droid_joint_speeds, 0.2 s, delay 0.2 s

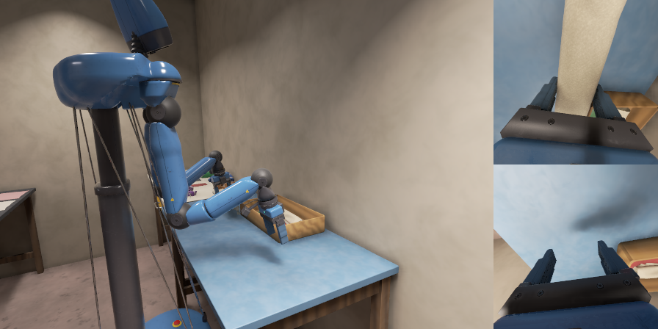R joints 25 -2 121 6 -107 -26, 426 -350 111, 24 0 -97, -6 100 -1, 80. L joints 9 -5 125 2 -110 -96, 416 264 109, 18 0 -98, 98 5 18, 65. Torso joints 682. Base. Camera -11 -1195 541, 36 92 -17, 93 -37 -4

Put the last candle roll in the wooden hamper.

[0.00, 0.00, 0.00, 0.00, 0.00, 0.00, 0.15, -0.36, -0.04, 0.06, -0.06, 0.03, 0.33, 0.34, 0.000, 0.000, 0.000, 0.00]
